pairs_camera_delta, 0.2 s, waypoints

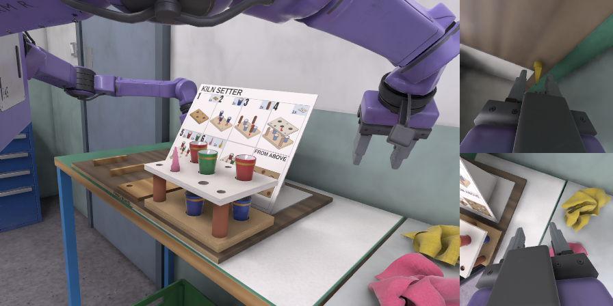R 255 7 524, 7 67 74, 98 11 -19, 52. L -101 -27 1083, 30 95 5, 45 -19 87, 40. Base. Camera 307, 6 -97 -25

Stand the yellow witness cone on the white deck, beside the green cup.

R: position x=+0 y=+0 z=+0 | L: position x=-1 y=+21 z=+6 rotation rx=+0.1 ry=+0.0 rz=-0.1 | base forward=+0 left=+0 turn_left=+0.0
